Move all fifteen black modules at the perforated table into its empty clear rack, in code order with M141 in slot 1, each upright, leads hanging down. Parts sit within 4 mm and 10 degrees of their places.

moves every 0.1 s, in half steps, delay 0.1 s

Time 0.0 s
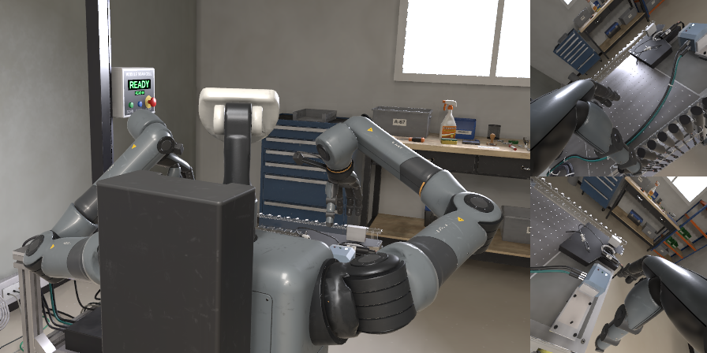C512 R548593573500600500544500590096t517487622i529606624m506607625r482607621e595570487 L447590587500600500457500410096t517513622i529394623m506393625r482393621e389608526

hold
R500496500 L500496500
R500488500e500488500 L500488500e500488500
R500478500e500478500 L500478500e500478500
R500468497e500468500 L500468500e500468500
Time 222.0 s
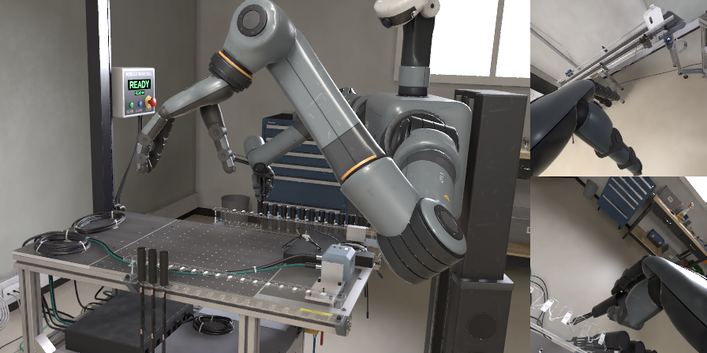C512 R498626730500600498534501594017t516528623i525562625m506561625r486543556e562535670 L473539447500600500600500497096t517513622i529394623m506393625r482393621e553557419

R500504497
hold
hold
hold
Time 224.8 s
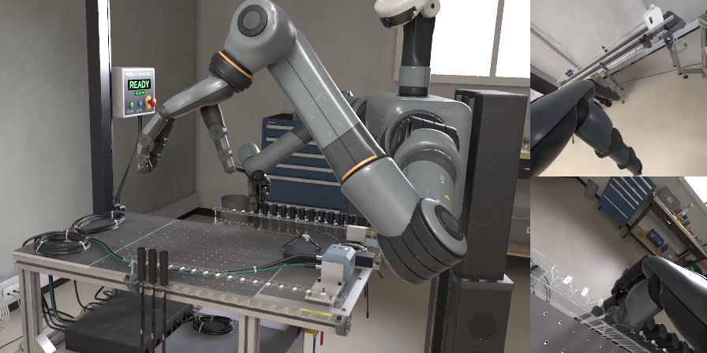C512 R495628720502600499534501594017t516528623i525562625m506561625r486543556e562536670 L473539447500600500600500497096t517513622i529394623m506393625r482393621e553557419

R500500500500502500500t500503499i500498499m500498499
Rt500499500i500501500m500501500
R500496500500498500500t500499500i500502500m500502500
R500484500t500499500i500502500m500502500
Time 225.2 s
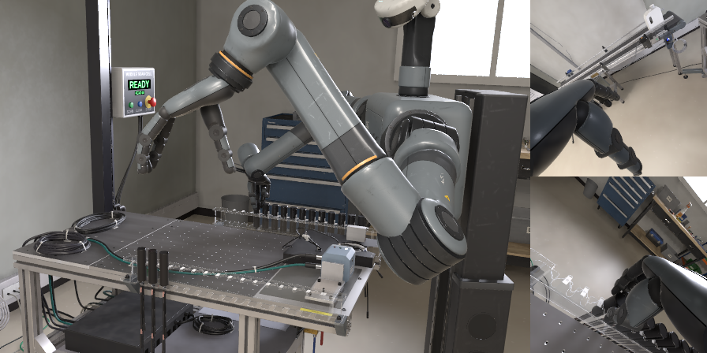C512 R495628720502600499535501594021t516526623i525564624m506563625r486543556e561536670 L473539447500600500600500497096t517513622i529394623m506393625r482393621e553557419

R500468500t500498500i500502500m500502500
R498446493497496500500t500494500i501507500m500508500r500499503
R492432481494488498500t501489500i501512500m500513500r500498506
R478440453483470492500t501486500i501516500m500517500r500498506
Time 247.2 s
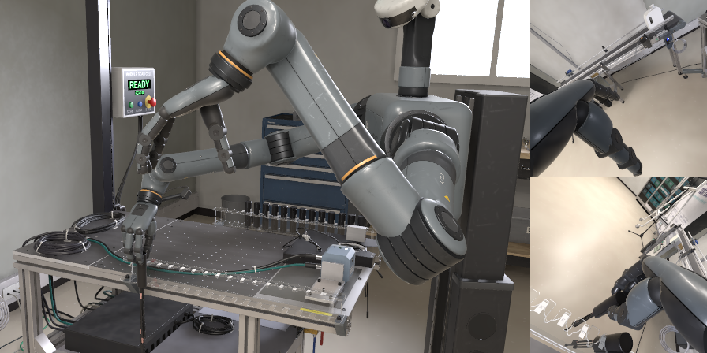C512 R424625579498600499465498407017t516529623i525563625m506562624r486543556e514562631 L473539447500600500600500497096t517513622i529394623m506393625r482393621e553557419

hold
hold
hold
hold
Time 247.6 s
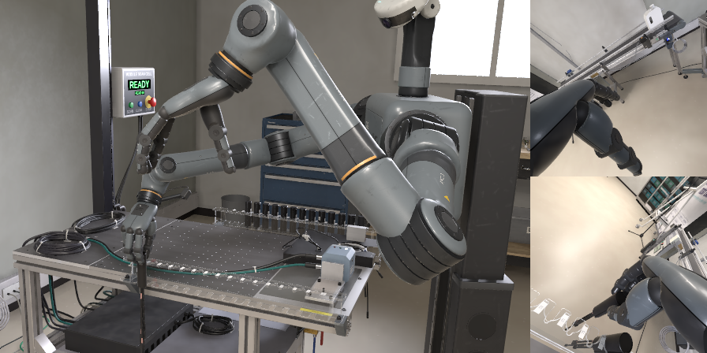C512 R424625579497600499465498406017t517529623i525563625m506562624r486543556e514562631 L473539447500600500600500497096t517513622i529394623m506393625r482393621e553557419

hold
R500484497498502499500
R499466494
R497442490497506500500
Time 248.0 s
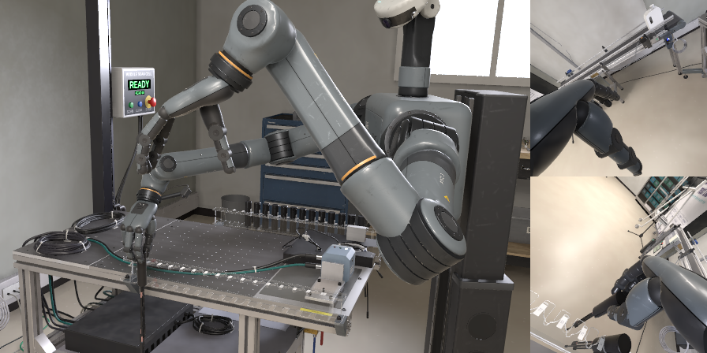C512 R424622579498600498464498407017t517529623i525563625m506562624r486543556e514561632 L473539447500600500600500497096t517513622i529394623m506393625r482393621e553557419

R496422489494510501500
R498404493497514500500
R501394498500516500500
R502392501500518500500e505452529
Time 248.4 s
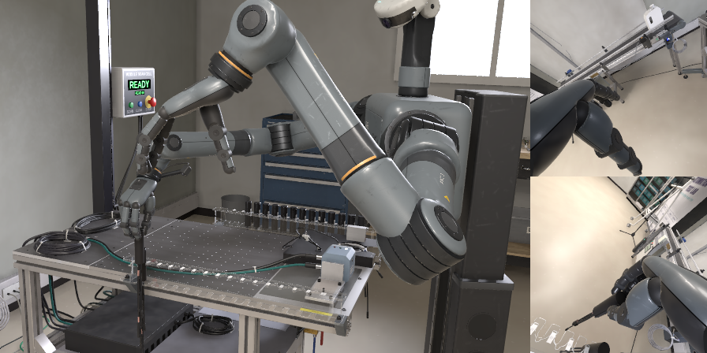C512 R423603577497600497455496411017t517529623i525563625m506562624r486543556e515554638 L473539447500600500600500497096t517513622i529394623m506393625r482393621e553557419

R502390501498520499500
R502390501498520499500
R502390501500520500500
R502388501500520500500
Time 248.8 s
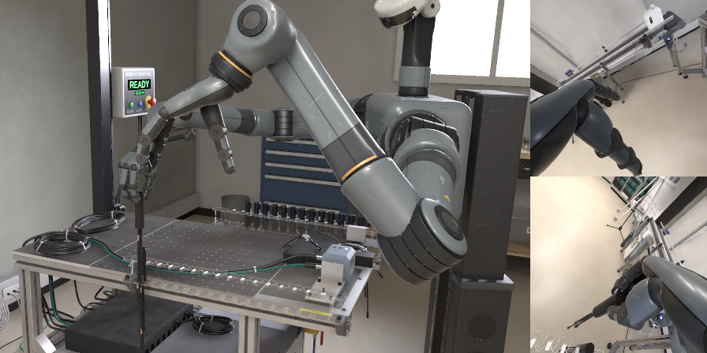C512 R424578577497600496442495419017t517529623i525563625m506562624r486543556e515544642 L473539447500600500600500497096t517513622i529394623m506393625r482393621e553557419

R503390502500520500500
R505390506500520500500e500446507
R506392515500522497500
R513396530500528497500
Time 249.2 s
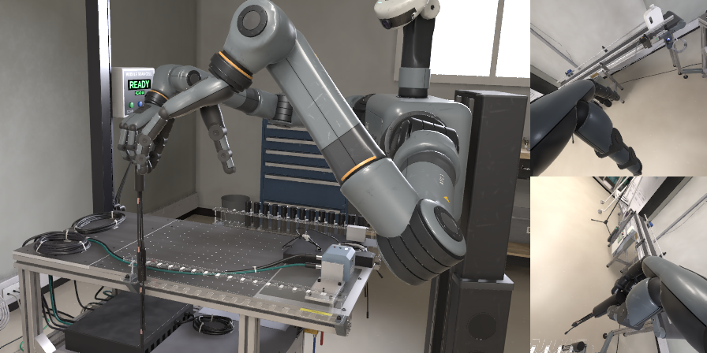C512 R425555579497600496430495429017t517529623i525563625m506562624r486543556e516534644 L473539447500600500600500497096t517513622i529394623m506393625r482393621e552557419

R518404546500532500500
R526422565500534500500
R531438581500536500500
R535462592500538500500
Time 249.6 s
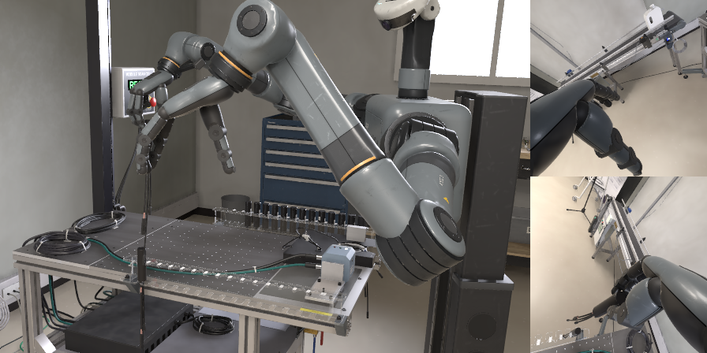C512 R430537592496600497414495449017t517529623i525563625m506562624r486543556e523526651 L473539447500600500600500497096t517513622i529394623m506393625r482393621e552557419

R537478599500536497500
R538490602500534497500e570480546
R538498605501534498500e577480544
R538500602500534500500e576478536
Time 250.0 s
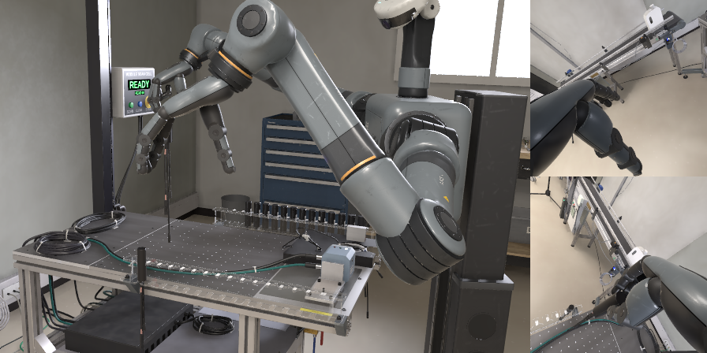C512 R439535617496600497403495477017t517529623i525563625m506562624r486543556e538522661 L473539447500600500600500497096t517513622i529394623m506393625r482393621e553557419

R539500603500534500500
R538500602500534497500
R536500601500534497500
R538500602501534498500
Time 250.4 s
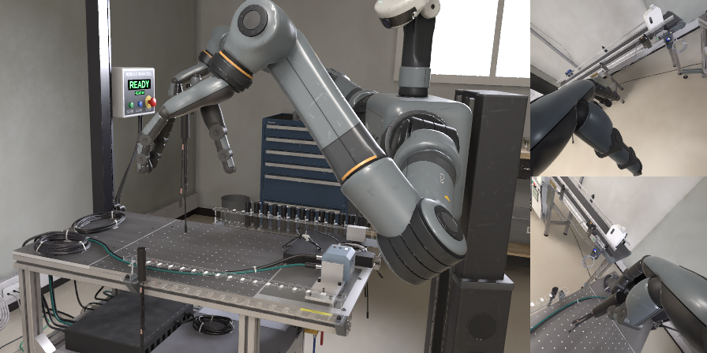C512 R447535637496600497400496499017t517529623i525563625m506562624r486543556e555517666 L473539447500600500600500497096t517513622i529394623m506393625r482393621e553557419

R541500602501534498500t502523492i499485495
R539498603500534500500
R538498602500534500500
R538500602501534498500
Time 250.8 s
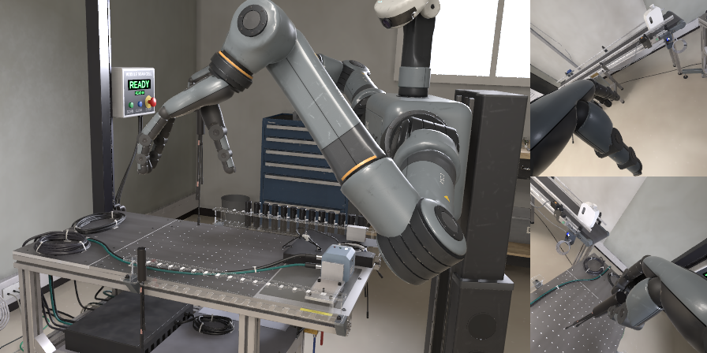C512 R456535662495600498404496528017t516529623i525563625m506562624r486543556e569511666 L473538447500600500600500497096t517513622i529394623m506393625r482393621e553557419

R538500602500534497500
R538500602498534499500
R539500603500534500500
R539500603501534498500
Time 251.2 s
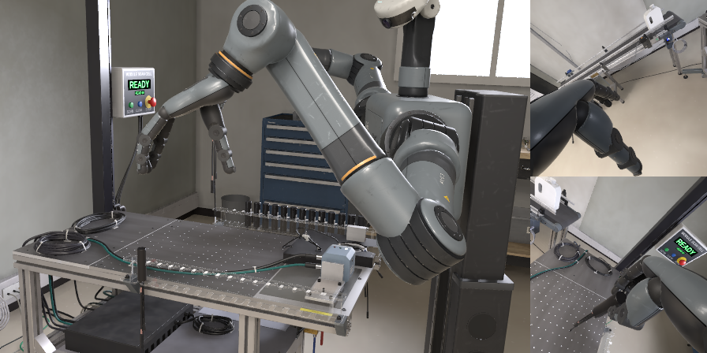C512 R463535682496600498413497548017t516529623i525563625m506562624r486543556e576506664 L473539447500600500600500497096t517513622i529394623m506393625r482393621e553557419

R539498603501534498500
R538500602501534498500
R536500601501534498500
R538500602501534498500
